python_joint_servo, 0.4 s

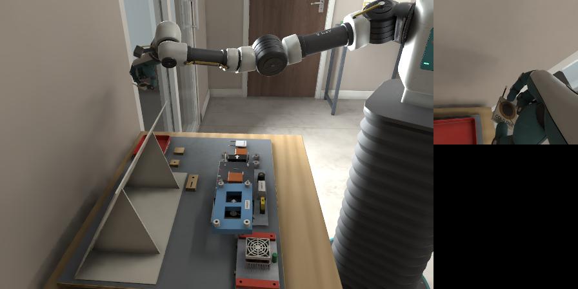R joints 60 48 34 -12 -72 52, 428 -796 1077, 0 -13 -99, 2 -99 13, 22, tips 17 21 107, 18 71 108, 6 45 63, -10 43 56, -22 42 51. Torso joints 392. Base. Camera 1073 49 1466, -66 -54 -52, -62 78 -2
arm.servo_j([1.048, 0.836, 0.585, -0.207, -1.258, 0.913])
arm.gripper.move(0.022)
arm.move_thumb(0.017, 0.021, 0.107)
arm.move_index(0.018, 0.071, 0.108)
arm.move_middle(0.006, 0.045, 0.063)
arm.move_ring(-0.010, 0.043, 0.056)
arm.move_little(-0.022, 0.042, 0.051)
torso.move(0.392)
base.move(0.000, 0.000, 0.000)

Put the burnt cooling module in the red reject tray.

arm.servo_j([1.027, 0.855, 0.647, -0.169, -1.291, 0.909])
arm.gripper.move(0.007)
arm.move_thumb(0.016, 0.027, 0.105)
arm.move_index(0.019, 0.063, 0.104)
arm.move_little(-0.021, 0.041, 0.051)
torso.move(0.348)
